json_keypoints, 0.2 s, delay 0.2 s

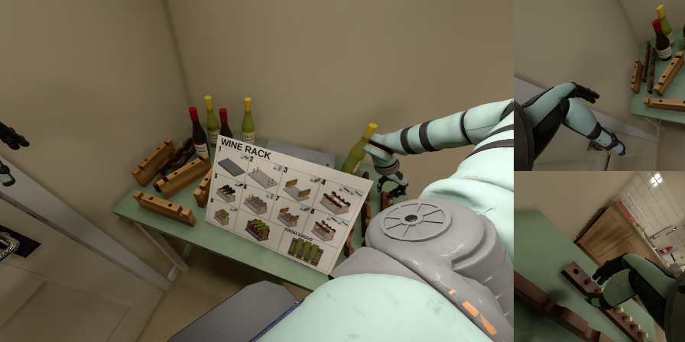R 172 -643 74, -2 0 -100, -82 -57 2, 25, tips 13 21 104, 20 58 105, 5 58 105. L 476 176 379, 0 0 -100, -100 0 0, 81, tips 13 10 103, 18 -89 104, 3 -90 105. Base. Head -32 46. Camera 82 -44 605, 56 -36 -74, -52 -85 2
{"right": {"points": [174.5, -642.3, 194.4, 190.6, -629.8, 74.0, 154.1, -655.3, 74.8], "thumb": [13.0, 20.7, 103.9], "index": [20.0, 57.8, 105.3], "middle": [5.4, 57.8, 105.0]}, "left": {"points": [476.8, 175.7, 498.8, 426.0, 175.8, 379.0, 526.6, 175.9, 378.6], "thumb": [12.7, 10.3, 103.3], "index": [17.8, -89.0, 104.3], "middle": [3.4, -89.5, 105.2]}, "base": [0.0, 0.0, 0.000], "head": [-0.551, 0.800]}

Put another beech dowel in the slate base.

{"right": {"points": [145.0, -658.5, 192.0, 163.5, -645.8, 72.0, 126.0, -670.9, 72.0], "thumb": [13.1, 20.6, 103.9], "index": [20.0, 57.7, 105.3], "middle": [4.7, 58.1, 105.5]}, "left": {"points": [477.2, 175.6, 498.5, 426.6, 175.7, 378.6, 527.2, 175.8, 378.4]}, "base": [-0.1, 0.0, 0.000]}
